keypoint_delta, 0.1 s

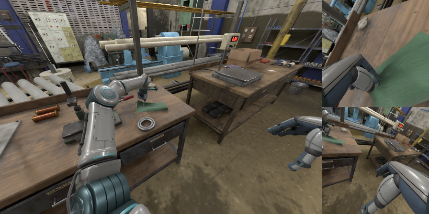R 334 260 177, -21 97 8, 33 0 94, 93, tips 15 -10 122, 21 103 119, 4 105 123, -13 105 119, -28 101 98. L -133 478 705, -12 96 -24, 17 -22 -96, 0, tips 16 -39 123, 17 -54 120, 7 -33 73, -8 -29 66, -17 -30 58. Camera 500, 0 59 81, 100 0 0

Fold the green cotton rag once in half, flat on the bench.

R500500500 L499500501500498495499500504t500488495i501507498m500500500r500500498l501500501
